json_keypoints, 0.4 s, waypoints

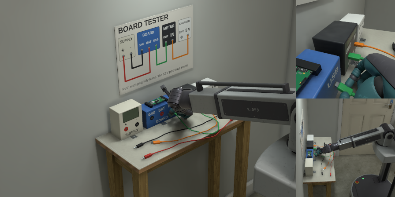R 744 -77 24, 59 5 -81, -4 -99 -9, 0, tips 18 36 104, 19 58 104, 7 33 70, -8 29 64, -17 31 57. Base. Camera -550 1185 1041, 67 -58 -46, -67 -74 -4
{"arm": {"points": [673.6, -83.3, 121.0, 744.4, -67.2, 24.9, 743.6, -87.1, 23.1], "thumb": [17.7, 36.1, 104.1], "index": [18.9, 58.3, 103.9], "middle": [7.1, 32.7, 69.9], "ring": [-7.5, 28.9, 64.2], "little": [-17.0, 30.8, 57.1]}, "base": [0.0, 0.0, 0.000]}

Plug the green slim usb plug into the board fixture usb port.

{"arm": {"points": [680.0, -82.3, 129.2, 745.3, -66.0, 29.4, 744.5, -85.9, 27.6], "thumb": [19.3, 50.3, 94.8], "index": [21.9, 44.2, 94.7], "middle": [7.0, 32.6, 69.7], "ring": [-7.8, 29.2, 62.8], "little": [-16.2, 31.0, 58.3]}, "base": [0.1, 0.0, 0.000]}
